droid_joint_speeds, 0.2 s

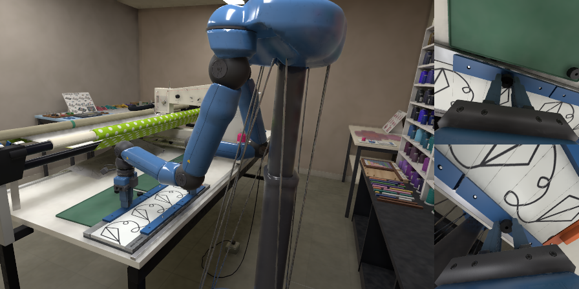R joints -22 -27 128 0 -101 163, 255 -143 901, 0 0 -100, 63 -78 0, 26. L joints -24 14 87 0 -102 -163, 485 35 903, 0 0 -100, -13 -99 0, 24. Torso joints 777. Base. Camera 11 974 1422, 12 -96 -25, -99 -13 5

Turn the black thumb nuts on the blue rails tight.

[0.00, 0.00, 0.00, 0.00, 0.00, 0.19, 0.82, 0.00, 0.00, 0.00, 0.00, 0.00, 0.00, 0.81, 0.000, 0.000, 0.000, 0.00]
